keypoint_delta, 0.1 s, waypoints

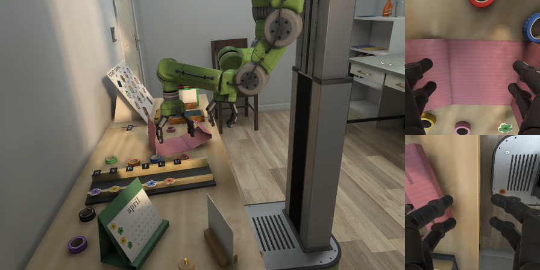R 45 429 1102, -17 98 -2, 98 17 8, 50, tips 19 -33 146, 18 33 146, -18 33 146, -18 -33 146. L -135 448 1041, 1 100 -1, -94 0 -34, 108, tips 18 62 146, 18 -62 146, -18 -62 146, -18 62 146. Base. Camera 503, -3 40 92, 100 7 0

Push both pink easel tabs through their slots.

R500500500496500500505502501t500500500i500500500m500500500r500500500 L495537496503500504495500502t500499500i500500501m500500501r500499500 B500500500
